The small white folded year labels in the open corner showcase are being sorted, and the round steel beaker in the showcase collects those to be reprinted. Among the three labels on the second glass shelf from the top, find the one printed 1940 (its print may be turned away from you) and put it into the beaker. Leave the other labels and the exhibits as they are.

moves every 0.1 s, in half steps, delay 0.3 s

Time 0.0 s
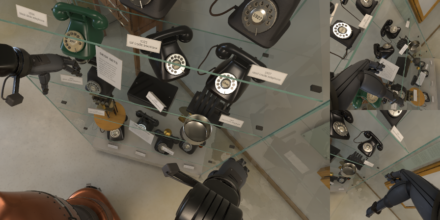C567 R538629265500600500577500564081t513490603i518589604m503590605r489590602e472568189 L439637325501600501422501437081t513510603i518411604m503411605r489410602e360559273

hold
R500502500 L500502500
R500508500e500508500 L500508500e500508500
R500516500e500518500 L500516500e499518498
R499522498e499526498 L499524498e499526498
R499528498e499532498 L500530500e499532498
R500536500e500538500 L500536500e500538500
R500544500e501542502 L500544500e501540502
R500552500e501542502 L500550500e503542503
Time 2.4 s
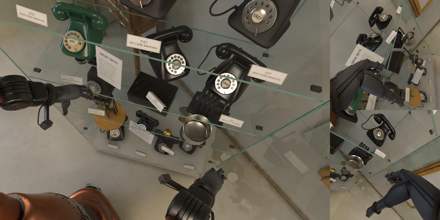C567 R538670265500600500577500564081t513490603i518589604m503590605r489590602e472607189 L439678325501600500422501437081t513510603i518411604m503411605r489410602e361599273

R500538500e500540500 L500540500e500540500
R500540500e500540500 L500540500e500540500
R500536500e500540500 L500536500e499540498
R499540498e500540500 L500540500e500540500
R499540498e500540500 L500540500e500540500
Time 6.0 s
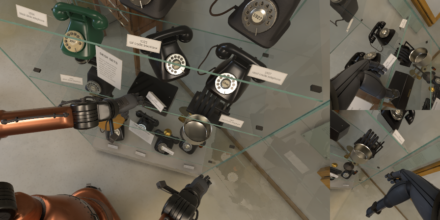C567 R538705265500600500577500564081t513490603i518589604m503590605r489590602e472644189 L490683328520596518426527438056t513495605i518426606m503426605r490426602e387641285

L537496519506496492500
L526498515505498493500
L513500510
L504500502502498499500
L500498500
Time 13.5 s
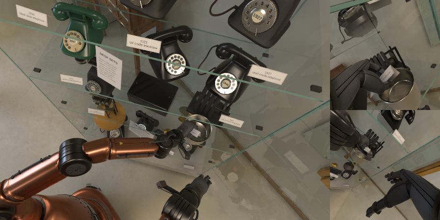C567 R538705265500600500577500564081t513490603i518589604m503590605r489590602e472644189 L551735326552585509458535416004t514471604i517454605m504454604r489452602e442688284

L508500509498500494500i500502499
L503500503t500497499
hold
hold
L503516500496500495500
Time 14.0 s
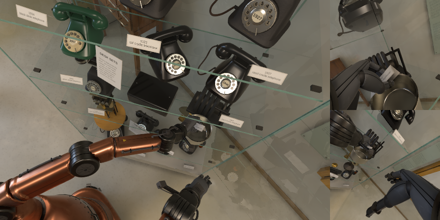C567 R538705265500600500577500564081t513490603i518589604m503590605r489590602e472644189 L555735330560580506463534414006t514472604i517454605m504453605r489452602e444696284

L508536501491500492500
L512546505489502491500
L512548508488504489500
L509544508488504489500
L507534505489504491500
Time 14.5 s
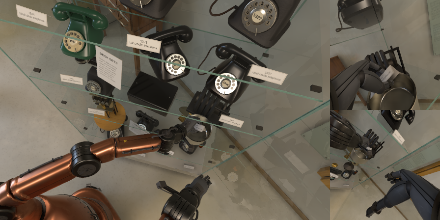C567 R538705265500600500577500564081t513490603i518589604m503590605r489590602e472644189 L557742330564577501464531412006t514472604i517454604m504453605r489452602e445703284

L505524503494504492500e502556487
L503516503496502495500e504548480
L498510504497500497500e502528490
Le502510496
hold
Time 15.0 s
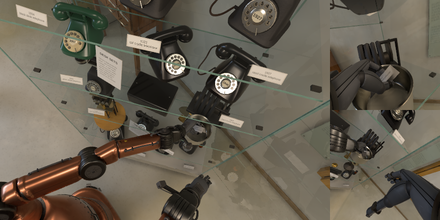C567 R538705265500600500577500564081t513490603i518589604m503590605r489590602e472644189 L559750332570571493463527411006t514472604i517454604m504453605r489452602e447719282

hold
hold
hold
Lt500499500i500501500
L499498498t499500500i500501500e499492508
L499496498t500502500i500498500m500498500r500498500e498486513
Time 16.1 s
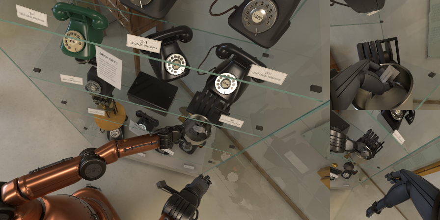C567 R538705265500600500577500564081t513490603i518589604m503590605r489590602e472643189 L559749331569572493463527411015t514476604i517449605m504448605r489448602e446714285

L487434488514496514500i500496500
L482442481517496517500
L470456471517502520500
L456472461517506523500
L447474459516508525500
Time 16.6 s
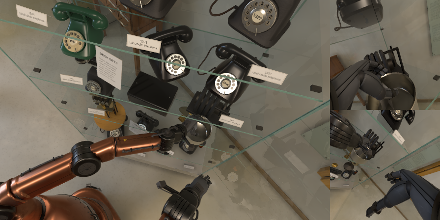C567 R538705265500600500577500564081t513490603i518589604m503590605r489590602e472644189 L554734328558581507462535414050t513492604i517430605m504429605r489429602e444696284

L444472459518508527500
L444470461516508525500
L447470466514508522500
L455472472510508518500
L461474478509508516500
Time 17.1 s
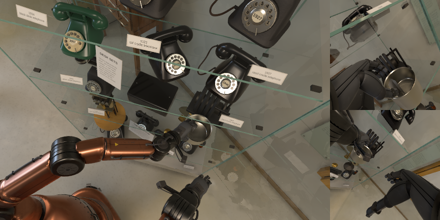C567 R538705265500600500577500564081t513490603i518589604m503590605r489590602e472644189 L541727319541590516449538422050t513492604i517430605m504429605r489429602e436672282

L469478482506506513500
L477482488505504509500
L488490495
hold
hold
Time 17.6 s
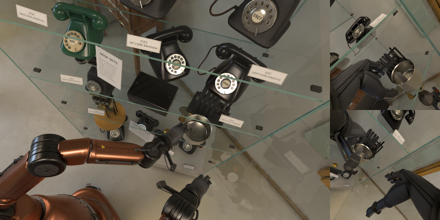C567 R538705265500600500577500564081t513490603i518589604m503590605r489590602e472644189 L530721314530593521440536429050t513492604i517430605m504429605r489429602e429661280

hold
hold
L499498498
hold
hold
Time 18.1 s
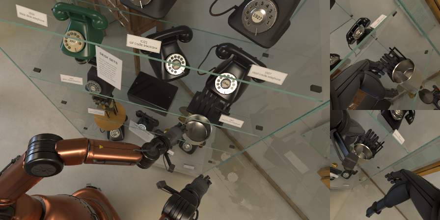C567 R538705265500600500577500564081t513490603i518589604m503590605r489590602e472644189 L530721313530593522440536429050t513492604i517430605m504429605r489429602e428661280

hold
hold
hold
hold
hold
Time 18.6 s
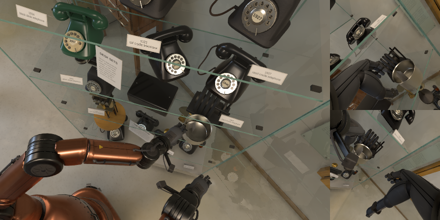C567 R538705265500600500577500564081t513490603i518589604m503590605r489590602e472644189 L530721313530593522440536429050t513492604i517430605m504429605r489429602e428661280

done
